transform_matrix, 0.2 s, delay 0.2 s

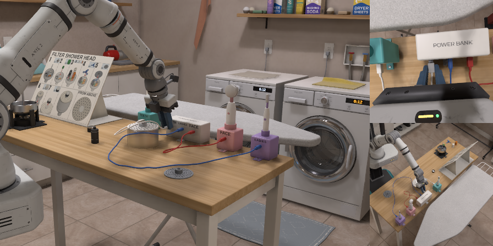R 714 162 53, 35 8 -93, 23 -97 0, 16. Base. Camera -149 -1018 434, 61 76 -25, 78 -62 2
matrix: 0.907 0.235 0.350 0.714 0.219 -0.972 0.085 0.162 0.360 0.000 -0.933 0.053; gripper: 0.016
base: 0.000 0.000 0.000

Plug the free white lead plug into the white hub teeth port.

matrix: 0.905 0.235 0.354 0.729 0.219 -0.972 0.086 0.166 0.364 0.000 -0.931 0.053; gripper: 0.000
